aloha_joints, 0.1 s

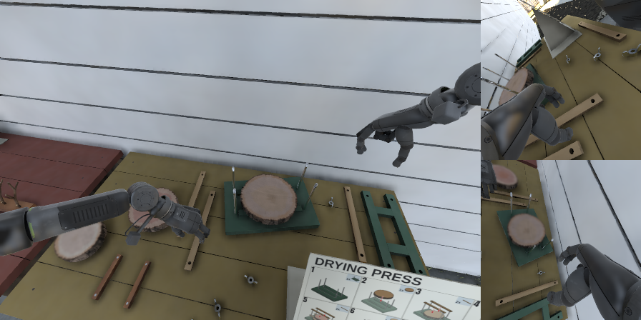R joints 101 80 -88 108 99 -76 -6, 399 -371 337, -17 -12 -98, 80 56 -21, 66, tips 15 6 124, 24 87 125, 6 87 125, -10 40 66, -21 39 60. L joints 56 54 -89 106 97 -48 -62, 320 147 54, 0 0 -100, 19 98 0, 52, tips 15 -13 124, 24 -81 126, 6 -80 125, -10 -40 66, -21 -39 60. Torso joints 393. Base. Camera 71 -4 684, 68 -2 -73, -4 -100 0
[0.986, 0.935, -1.560, 1.851, 1.686, -0.835, -1.087, 0.54, 0.015, -0.013, 0.124, 0.024, -0.081, 0.126, 0.006, -0.080, 0.125, -0.010, -0.040, 0.066, -0.021, -0.039, 0.060, 1.762, 1.393, -1.541, 1.880, 1.721, -1.332, -0.112, 0.69, 0.015, 0.006, 0.124, 0.024, 0.087, 0.125, 0.006, 0.087, 0.125, -0.010, 0.040, 0.066, -0.021, 0.039, 0.060, 0.393, 0.000, 0.000, 0.000]

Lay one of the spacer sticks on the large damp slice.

[0.997, 0.904, -1.549, 1.812, 1.705, -0.857, -1.100, 0.54, 0.015, -0.014, 0.124, 0.024, -0.080, 0.125, 0.006, -0.080, 0.125, -0.011, -0.040, 0.066, -0.021, -0.039, 0.060, 1.762, 1.393, -1.542, 1.879, 1.721, -1.332, -0.112, 0.69, 0.015, 0.007, 0.124, 0.024, 0.087, 0.125, 0.006, 0.088, 0.125, -0.010, 0.040, 0.067, -0.021, 0.039, 0.059, 0.393, 0.000, 0.000, 0.000]
